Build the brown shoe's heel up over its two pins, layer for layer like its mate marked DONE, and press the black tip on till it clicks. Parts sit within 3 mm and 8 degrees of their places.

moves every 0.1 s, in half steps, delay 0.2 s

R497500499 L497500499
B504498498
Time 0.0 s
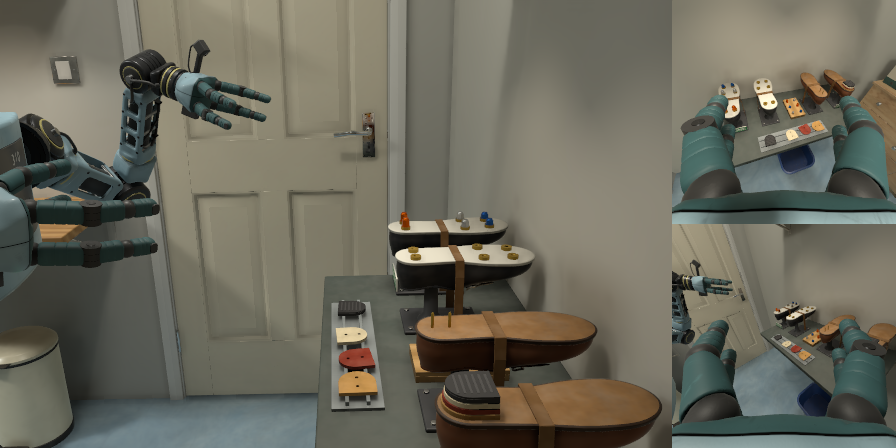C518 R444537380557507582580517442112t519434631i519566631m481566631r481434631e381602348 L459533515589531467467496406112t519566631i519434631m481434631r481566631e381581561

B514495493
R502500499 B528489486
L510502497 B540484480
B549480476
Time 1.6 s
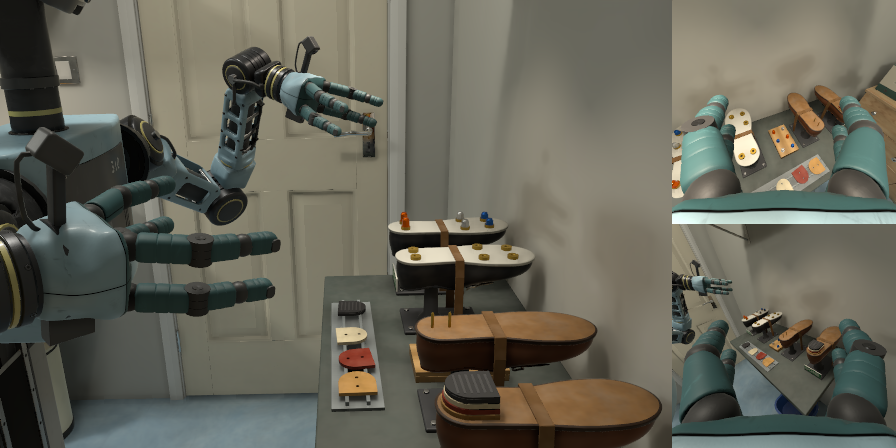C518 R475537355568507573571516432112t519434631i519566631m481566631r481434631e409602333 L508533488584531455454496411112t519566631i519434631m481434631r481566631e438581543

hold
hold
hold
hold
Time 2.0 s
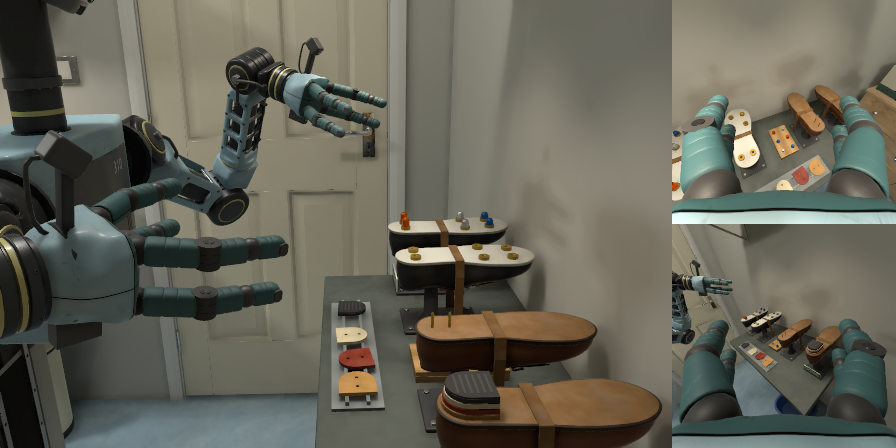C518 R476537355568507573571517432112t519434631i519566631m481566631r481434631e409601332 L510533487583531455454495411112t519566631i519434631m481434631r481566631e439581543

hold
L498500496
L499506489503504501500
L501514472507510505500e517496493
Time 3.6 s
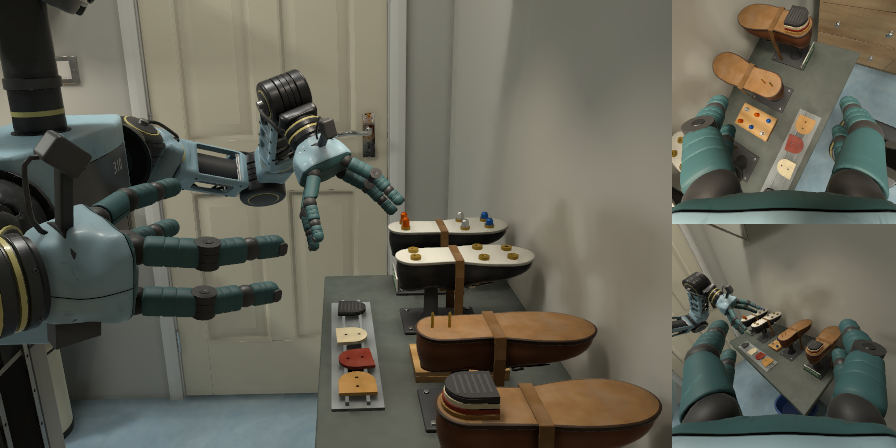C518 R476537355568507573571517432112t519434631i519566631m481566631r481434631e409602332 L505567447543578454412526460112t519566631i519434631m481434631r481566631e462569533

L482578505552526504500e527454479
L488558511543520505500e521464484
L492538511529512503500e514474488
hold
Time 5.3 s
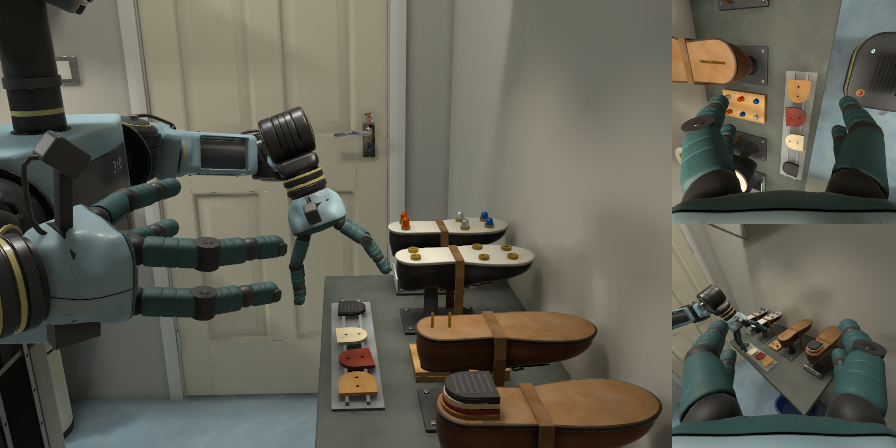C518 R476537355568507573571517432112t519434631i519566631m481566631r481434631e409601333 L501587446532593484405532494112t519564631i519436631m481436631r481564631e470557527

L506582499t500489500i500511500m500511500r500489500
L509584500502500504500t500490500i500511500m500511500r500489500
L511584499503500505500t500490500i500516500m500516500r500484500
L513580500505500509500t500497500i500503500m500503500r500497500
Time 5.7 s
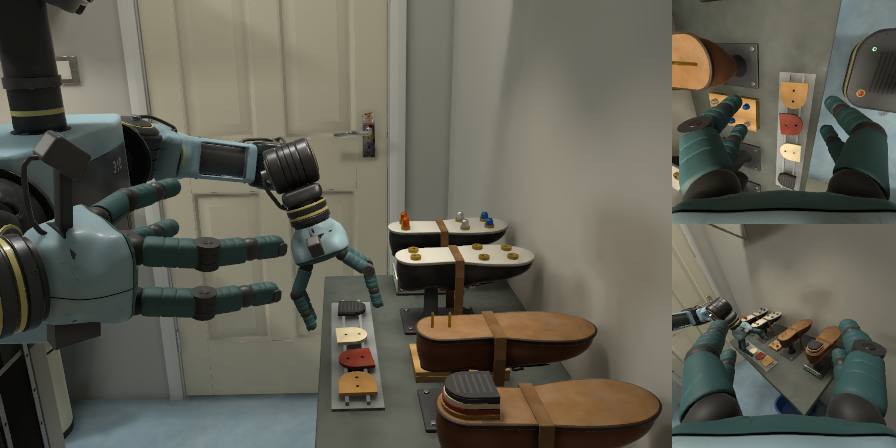C518 R476538355568507573571517432112t519434631i519566631m481566631r481434631e409601333 L501599445530594485405530495082t519548631i519450631m481450631r481550631e469562527

L513574500507500514500t500489499i500516499m500516499r500484499
L512562501509500518500t500502500i500497500m500497500r500503500
L507544501507500514500
L504526500t500506500
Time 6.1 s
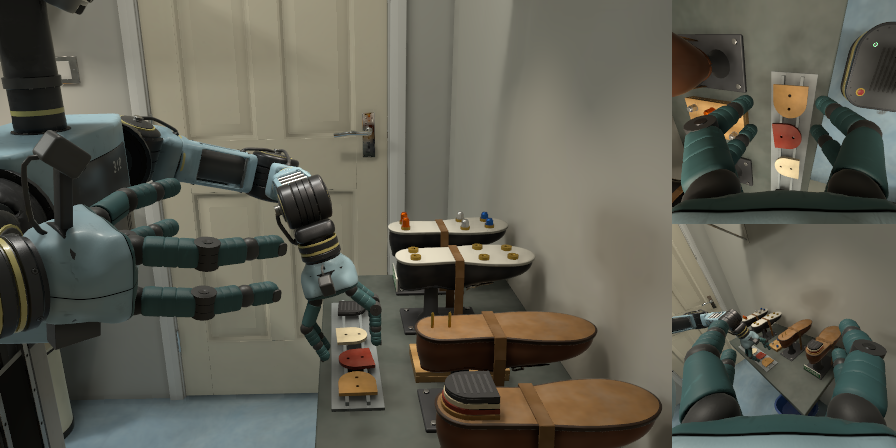C518 R476537355568507573571517432112t519434631i519566631m481566631r481434631e409601333 L503613445526596487403526496061t519539631i519461632m481461632r481539632e468567525

hold
hold
hold
hold
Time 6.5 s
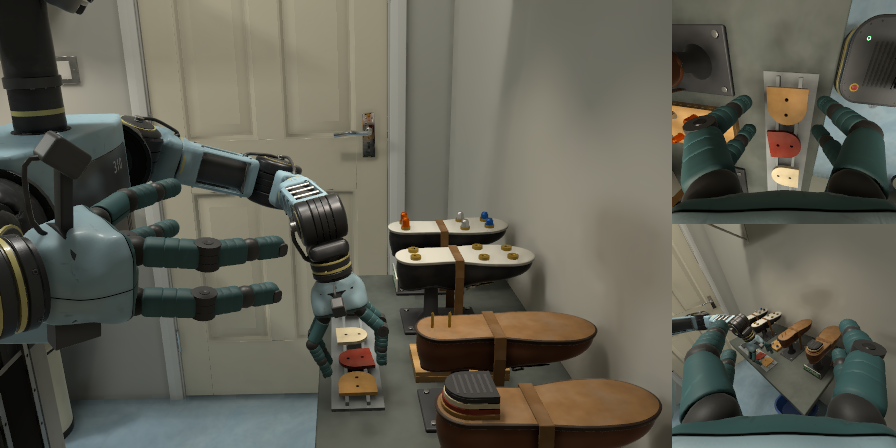C518 R476538355568507573571517432112t519434631i519566631m481566631r481434631e409601333 L505619445520598491402519496067t519542631i519458632m481458632r481542632e469569523

L503518501507500514500
L506536499515500528500
L510550497516500535500
L508550498513500529500
L504540500507500519500
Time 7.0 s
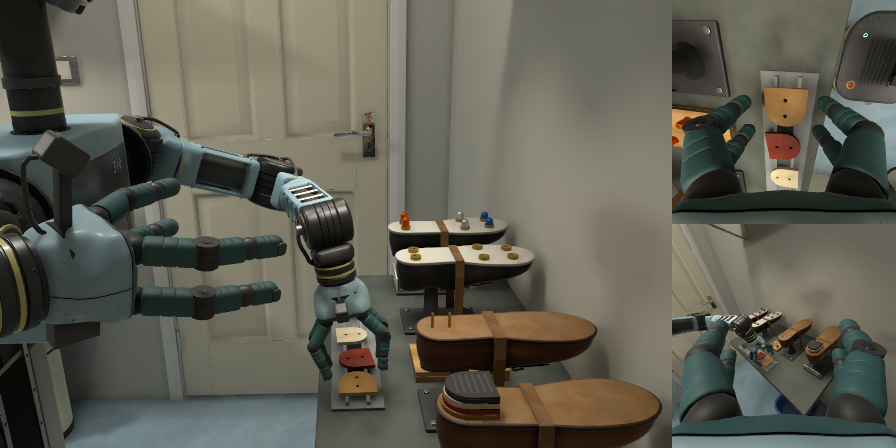C518 R476537355568507573571517432112t519434631i519566631m481566631r481434631e409601333 L505622445514599494401513497068t519542631i519458632m481458632r481542632e470569520

L499528503t500494500i500505499m500505499r500495499
Lt500488500i500511499m500511499r500489499
Lt500488500i500511500m500511500r500489500
Lt500493500
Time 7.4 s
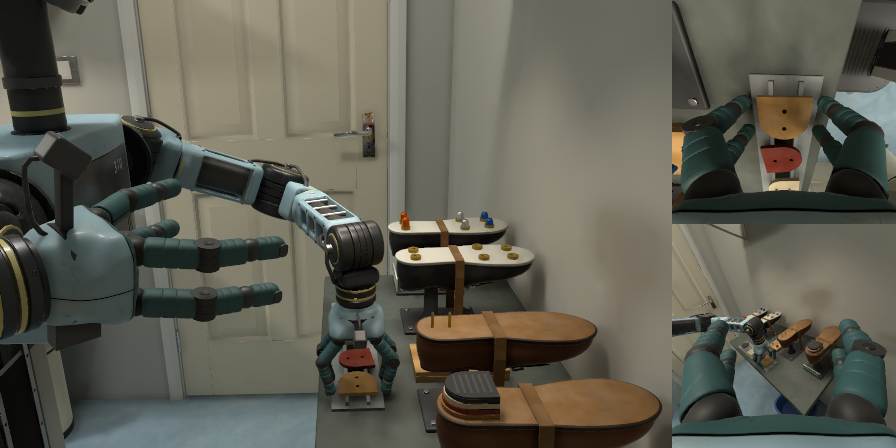C518 R476538355568507573571517432112t519434631i519566631m481566631r481434631e409601333 L506629445500600500400500497066t519541631i519459631m481459631r481541631e472571514

Lt500496499i500509499m500506499r500494499
Lt500489498i500520496m500516497r500485497
Lt500484496i500527493m500523494r500478494
L498500501i500526494r500479495
Lm500520495r500480495
hold
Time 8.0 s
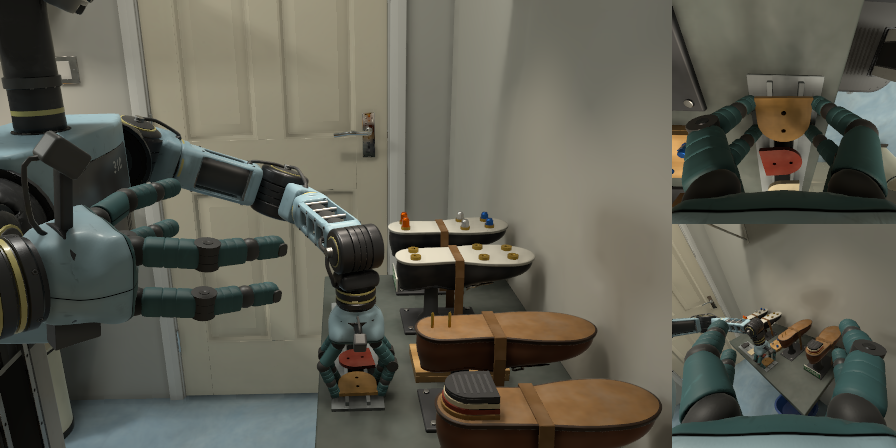C518 R476538355568507573571517432112t519434631i519566631m481566631r481434631e409601333 L506630445500600500400500497053t519534631i519465631m481468631r481531631e472571514

hold
L496472502496500493500
L492444502493500483500
L488412502484500465500
L482394500474494450500
L482382496471478454500
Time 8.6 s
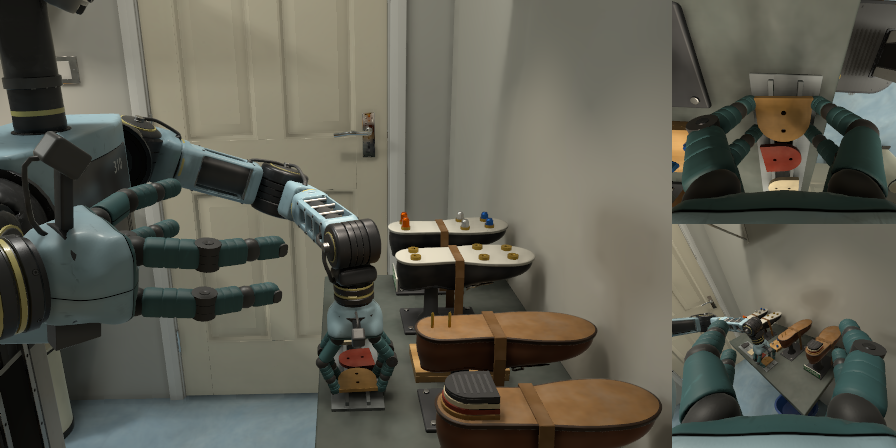C518 R476538355568507573571517432112t519434631i519566631m481566631r481434631e409601333 L506626445503600498400503497053t519534631i519465631m481468631r481531631e472570516

L487380489470456468500
L495386482471436488500
L506396477470422502500e519490472
L520410474470416511500
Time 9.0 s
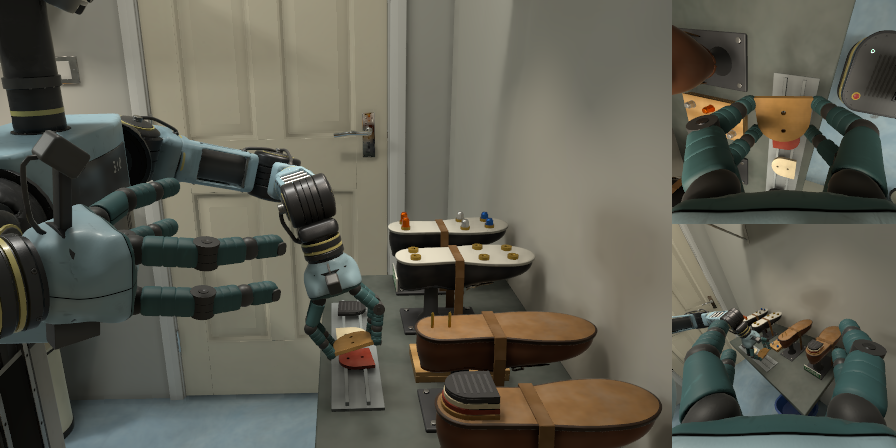C518 R476537355568507573571517432112t519434631i519566631m481566631r481434631e409601333 L504608444528595486405526485053t519534631i519465631m481468631r481531631e469566525

L538422473469412514500
L556438473470412516500
L571452472472412515500
L581470474478412523500
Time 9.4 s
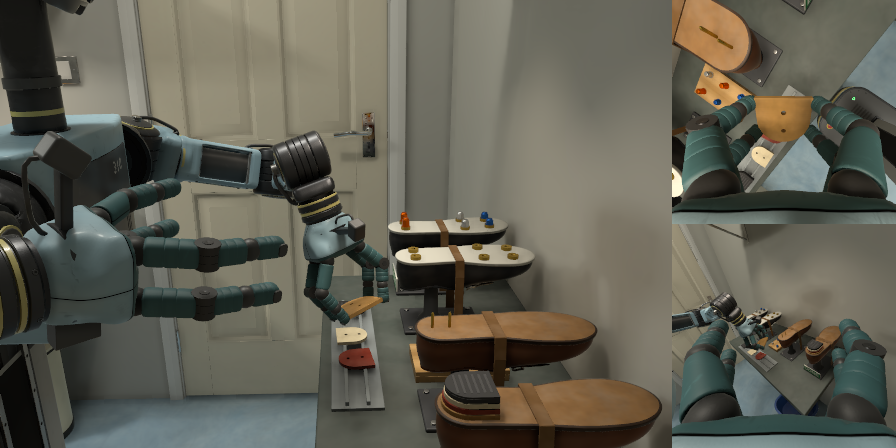C518 R476538355568507573571517432112t519434631i519566631m481566631r481434631e409602332 L507593440532593484421517441053t519534631i519465631m481468631r481531631e472564520

L586484475486414530500
L584496479497420542500e533456404
L577504483507428548500e529444392
L561510486512442545500e522436396
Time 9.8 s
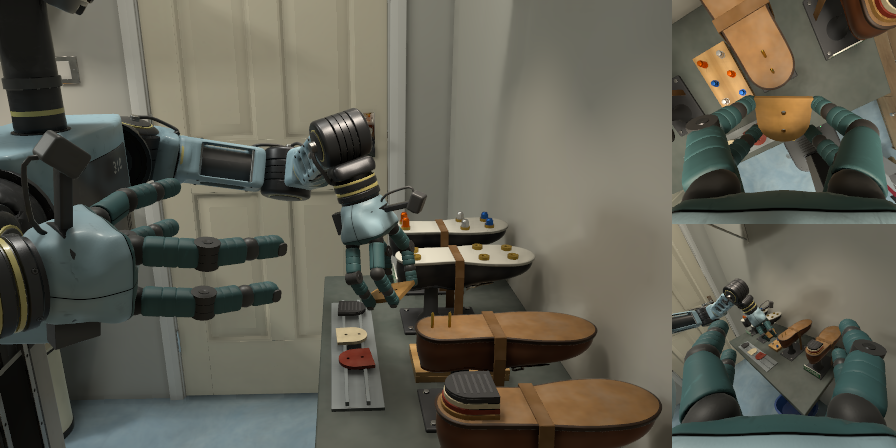C518 R476537355568507573571517432112t519434631i519566631m481566631r481434631e409602332 L520586435527595487459499409053t519534631i519465631m481468631r481531631e478561508

L545510492513460534500e512448410
L528508497508476520500e505460441
L514506502e503478467
Le501490488
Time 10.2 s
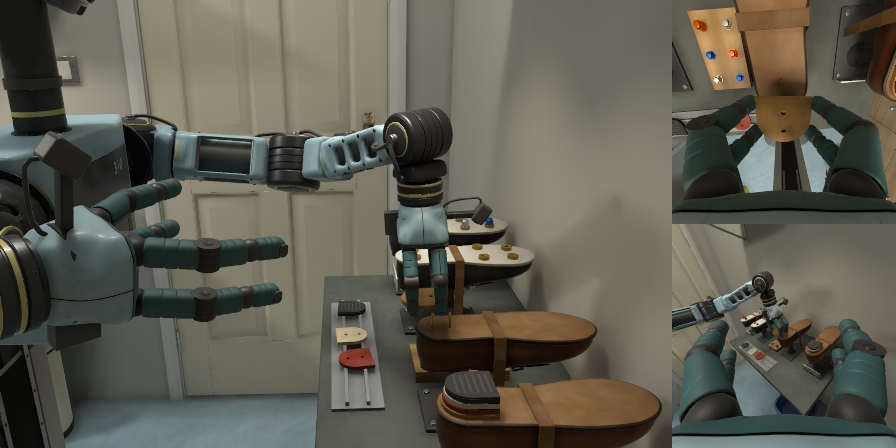C518 R476538355568507573571517432112t519434631i519566631m481566631r481434631e409602332 L531588432504600498494498400053t519534631i519465631m481468631r481531631e482552492

hold
hold
L499500503
hold
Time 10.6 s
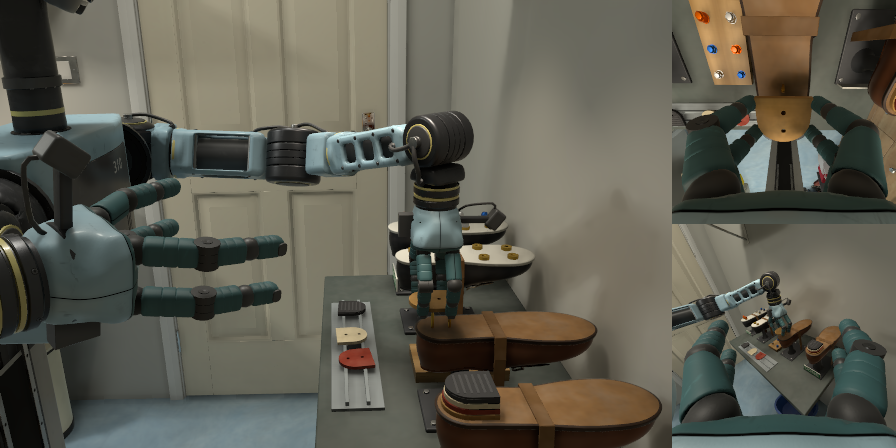C518 R476537355568507573571517432112t519434631i519566631m481566631r481434631e409601333 L532589432500600500500500400053t519534631i519465631m481468631r481531631e482549488

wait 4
L501500502
L504504503
L508506503500502500500
L508508503
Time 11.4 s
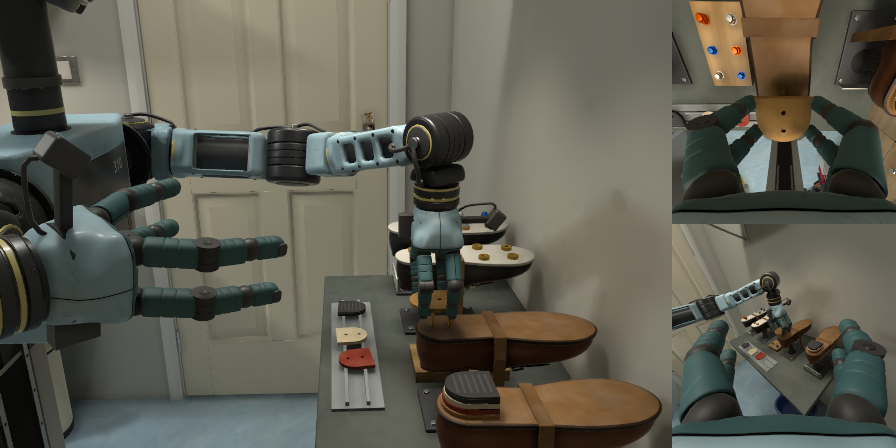C518 R476538355568507573571517432112t519434631i519566631m481566631r481434631e409601333 L533589433500600500499500400053t519534631i519465631m481468631r481531631e482550488

L508508503
L508508503
L508508503
L508508503
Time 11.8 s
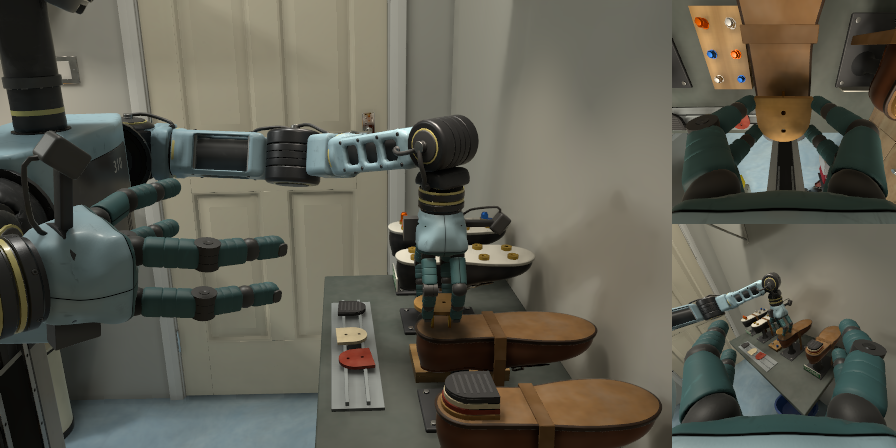C518 R476538355568507573571517432112t519434631i519566631m481566631r481434631e409601333 L534590433500600500498500400053t519534631i519465631m481468631r481531631e482549487

L506508503
L504510503
L501512502
L498512501
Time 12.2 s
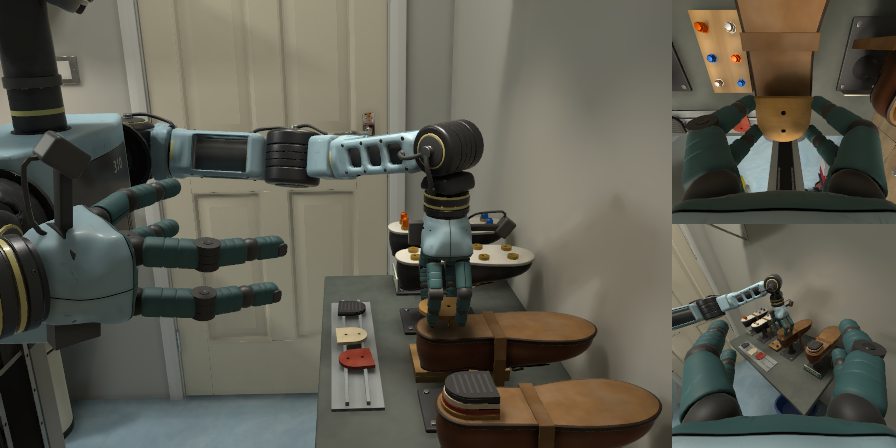C518 R476538355568507573571517432112t519434631i519566631m481566631r481434631e409601333 L536592433500600500498500400053t519534631i519465631m481468631r481531631e482550485

L496512502
L496512502
L497514504
L497514504
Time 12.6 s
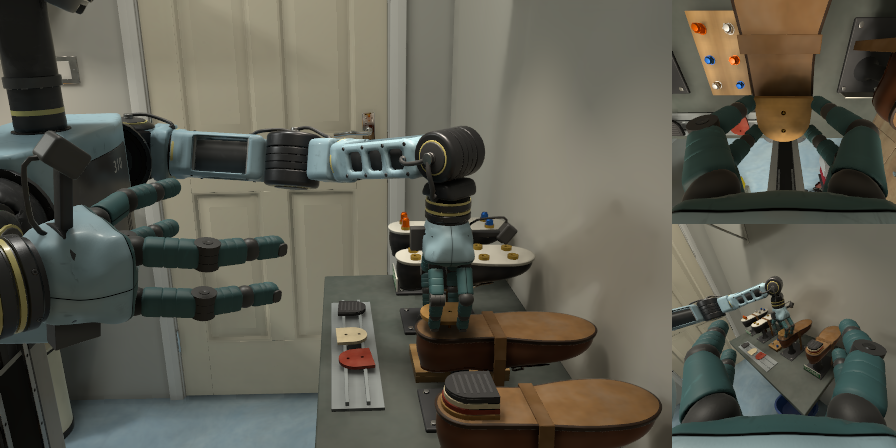C518 R476538355568507573571517432112t519434631i519566631m481566631r481434631e409601333 L536594433500600500498500400053t519534631i519465631m481468631r481531631e482550485

L497514504
L498512501
hold
hold
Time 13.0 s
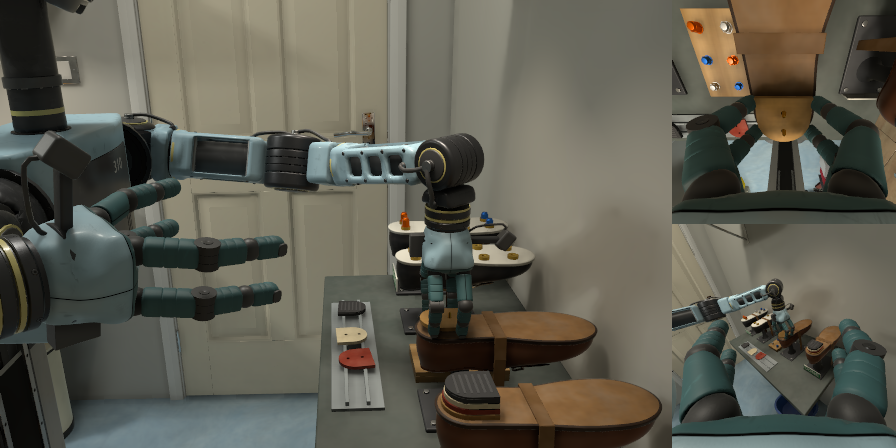C518 R476538355568507573571517432112t519434631i519566631m481566631r481434631e409601333 L536596433500600500498500400053t519534631i519465631m481468631r481531631e482552486

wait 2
Lt500492499i500513498m500510498r500490498
L497500504t500501500i500501500m500501500r500501500
Lt500502500i500498500m500498500r500502500
L497494504t500504500i500496500m500496500r500504500
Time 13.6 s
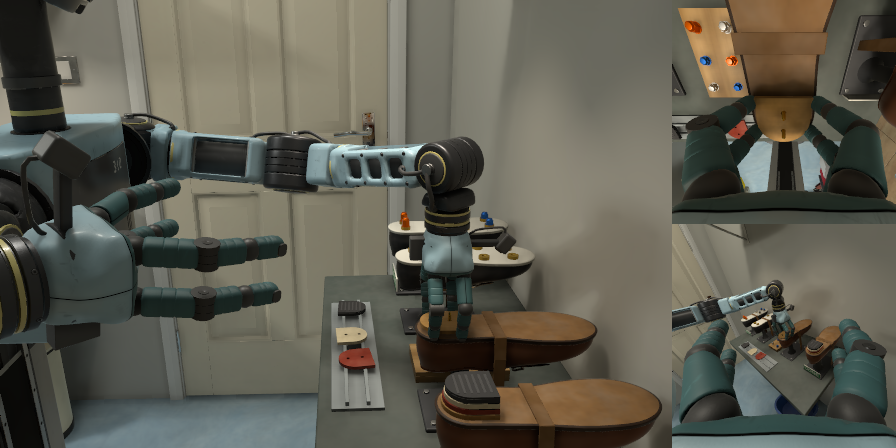C518 R476538355568507573571517432112t519434631i519566631m481566631r481434631e409601333 L536597433500600500498500400054t519534631i519464631m481468631r481531631e482552485

L493470504t500504500i500494500m500493500r500507500
L487444505497502495500t500504500i500494500m500493500r500507500
L464442512494512480500t500502500i500499500m500496500r500505500
L435456523489522465500r500502500e492524615
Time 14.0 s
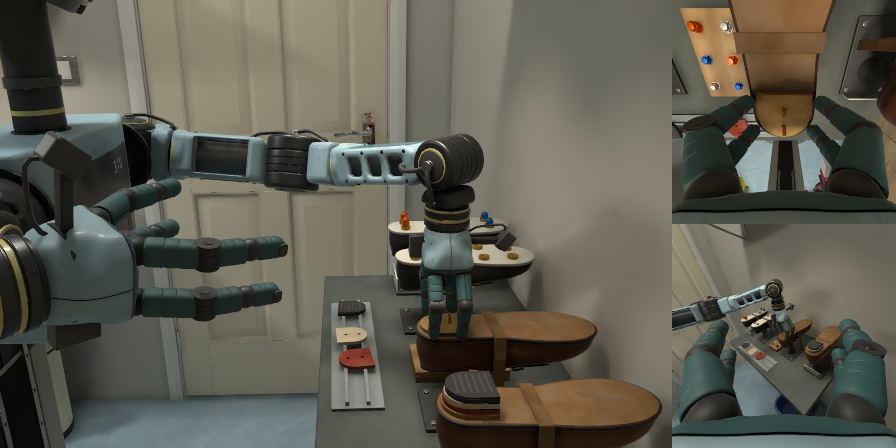C518 R476538355568507573571517432112t519434631i519566631m481566631r481434631e409601333 L536595433500600500498500400063t519539631i519460631m481463631r481537631e482552486

L410476536489538456500e479540642
L393488547491552453500
L386502553500566457500
L382518559510574468500
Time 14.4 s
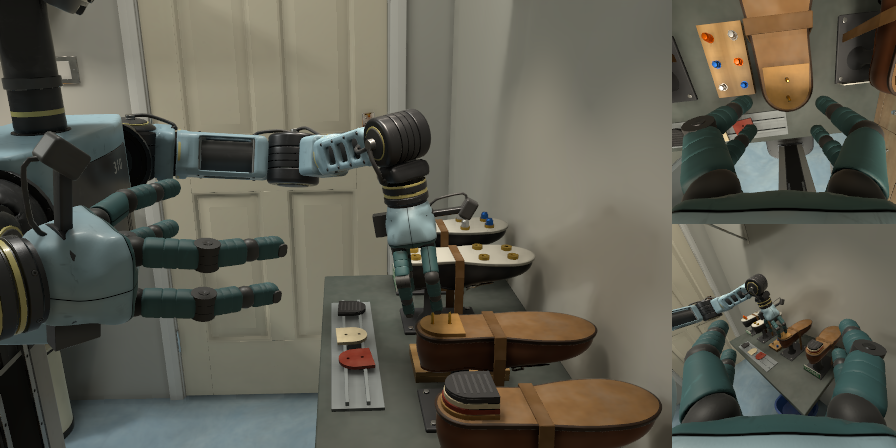C518 R476538355568507573571517432112t519434631i519566631m481566631r481434631e409602333 L527588436519598494484497401064t519540631i519460631m481460631r481540631e481553501

L392538565518578479500
L413558570525580487500
L439576573528582490500
L466590574531584491500
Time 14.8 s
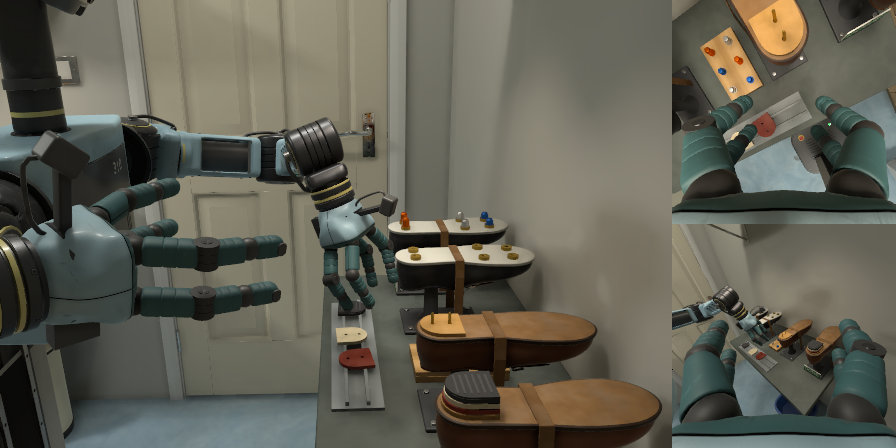C518 R476537355568507573571517432112t519434631i519566631m481566631r481434631e409602332 L509591445534593487447508416064t519540631i519460631m481460631r481540631e473558522

L485598571530584493500
L498600564533584499500
L504592555531574504500
L508578541527556513500
